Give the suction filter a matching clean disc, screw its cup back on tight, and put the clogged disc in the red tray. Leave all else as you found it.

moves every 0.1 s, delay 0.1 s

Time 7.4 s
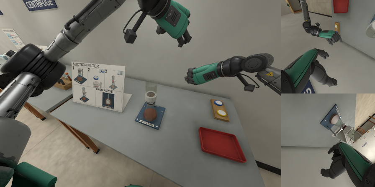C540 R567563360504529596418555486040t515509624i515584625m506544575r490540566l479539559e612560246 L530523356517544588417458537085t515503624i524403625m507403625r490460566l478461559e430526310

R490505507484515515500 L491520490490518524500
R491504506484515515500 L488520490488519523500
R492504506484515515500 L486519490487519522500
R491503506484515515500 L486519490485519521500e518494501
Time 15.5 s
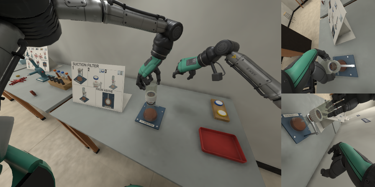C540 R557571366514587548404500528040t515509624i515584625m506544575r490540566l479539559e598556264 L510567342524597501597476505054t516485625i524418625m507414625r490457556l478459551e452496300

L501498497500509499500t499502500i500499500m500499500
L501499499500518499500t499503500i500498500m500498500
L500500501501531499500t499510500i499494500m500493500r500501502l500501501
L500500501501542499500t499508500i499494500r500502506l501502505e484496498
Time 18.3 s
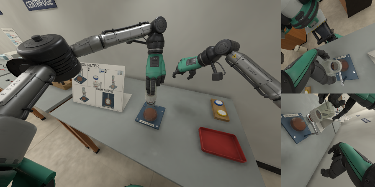C540 R557571366514586548404500528040t515509624i515584625m506544575r490540566l479539559e597556264 L510567340504597526513474596066t515494625i524413626m507414625r490460566l478461560e444521311

L500500500500492500500t500489500i500512500m500512500
L500499500500482500500t499500500i500500499m500501500e493498499
L501499501500469500500t501491499i499504499m499505498r500500499l501500499
L501499502500458500500t502479497i499509499m499510497r500500497l501500497e483497498
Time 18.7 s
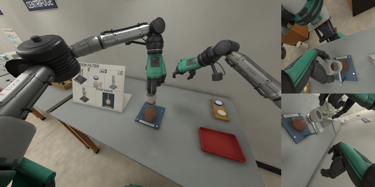C540 R557571366514586548404500528040t515509624i515584625m506544575r490540566l479539559e597556264 L510567340499597526497474597056t515489625i524419625m507418626r490460566l478461560e443522312

L501498502499449500500t503471495i498515499m499516496
L501498502499444500500t502473495r500500497e474495495
L501497502499442500500t502472494i498517497m500518495r500500497l501500497
Re500500500 L501497502499441500500e473489491
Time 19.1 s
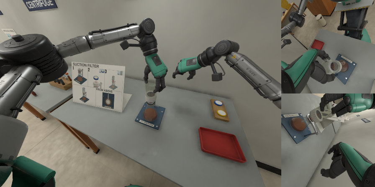C540 R557571366514586548404500528040t515509624i515584625m506544575r490540566l479539559e597556264 L510568341481597518431474568052t516486625i524418626m506418625r490460563l479461557e434521310

L501497503500441500500r500500497
L500497503500441500500m500518496r500500497l500500498e478484488
L499496503500442500500
L499496503500442500500e490478488
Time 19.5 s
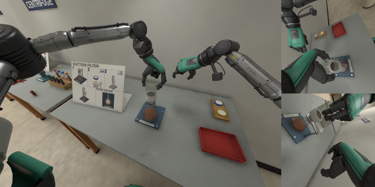C540 R557571366514587548404500528040t515509624i515584625m506544575r490540566l479539559e597556264 L510567341474597497404474490052t516486625i524419625m506418625r490460559l479461554e424515306

L499497502499442500500t500473494r500499498l500499498e498475489
L498497501499442500500
L498497501499442501500
L498497501498442501500e519476494
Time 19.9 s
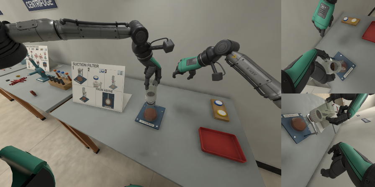C540 R557571366514587548404500528040t515509624i515584625m506544575r490540566l479539559e597556264 L510567341488597477454474415052t516486625i524419625m507418625r490459557l479460552e424504301

L498497500498441501500t500472494r499498499l500499499
L498497499498441501500
L498497498498442501500e530485497
L498497498498442500500
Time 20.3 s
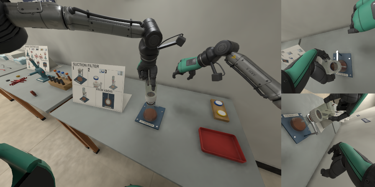C540 R557572366514587548404500528040t515509624i515584625m506544575r490540566l479539559e597556264 L510567341507597476526475407053t515486625i524419625m507418625r490458556l478459551e431498300

L498497497497442500500e530493499
L498497497497443500500
L499496497498447500500
L499496497498453499500e518501501
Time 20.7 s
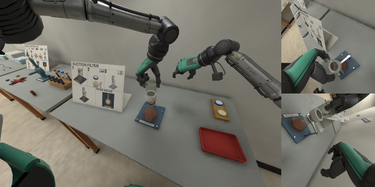C540 R557571366514587548404500528040t515509624i515584625m506544575r490540566l479539559e597556264 L509566341522597490588476458053t515486625i524419625m507418625r490458556l478459551e444494299

L500497497498465498500
L500496497499476498500
L500496498499488498500
hold
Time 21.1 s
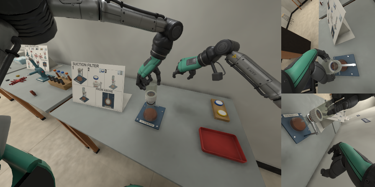C540 R557571366514587548404500528040t515509624i515584625m506544575r490540566l479539559e597556264 L510566341524597501597476503053t516487625i524419625m507418625r490458556l478459551e451495299

L500496498500500498500
hold
L500499498500500500500
hold
hold
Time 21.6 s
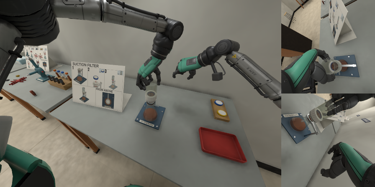C540 R557571366514587548404500528040t515509624i515584625m506544575r490540566l479539559e597556264 L509566341523597501597477505053t516486625i524419625m507419625r490458556l478459551e452495300

hold
L500499499500500500500
hold
hold
hold
